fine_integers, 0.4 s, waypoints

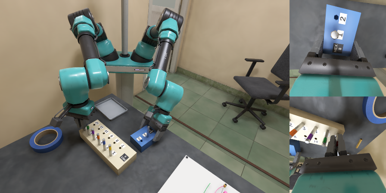R 829 -140 84, 1 0 -100, -28 -96 0, 7. L 836 128 34, 31 -39 -87, -78 -62 -1, 70. Camera 1277 34 542, -80 11 -59, 8 99 7
82936,-14032,8378,31102,-4384,92,732,83561,12845,3358,25540,-12374,6883,6989

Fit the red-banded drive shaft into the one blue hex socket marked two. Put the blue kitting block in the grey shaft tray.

82940,-14022,11598,31141,-4167,116,0,82272,11117,6851,26289,-11199,7165,5992
